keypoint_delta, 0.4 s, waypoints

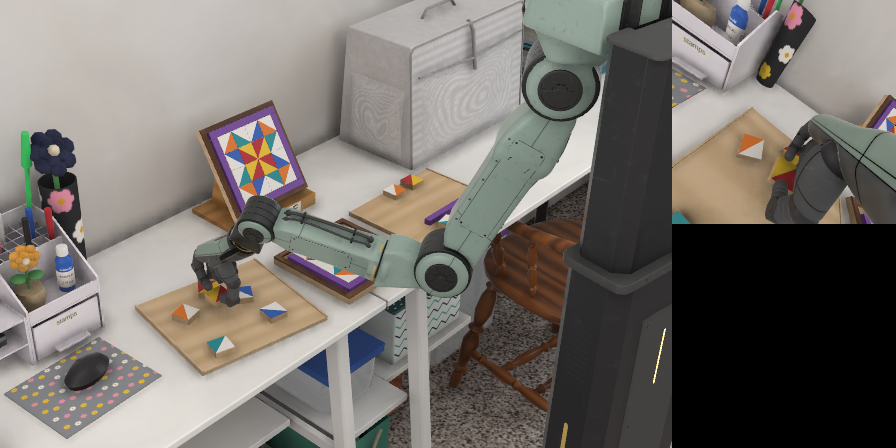R -223 1241 1735, 0 100 0, -65 0 76, 19, tips 23 29 129, 23 82 131, 8 52 83, -13 49 73. Base. Camera 1283, 0 53 85, 100 -1 0

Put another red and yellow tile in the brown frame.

R554473545484501506518501491t500505498i501496499m500500495r500501496 B500500500
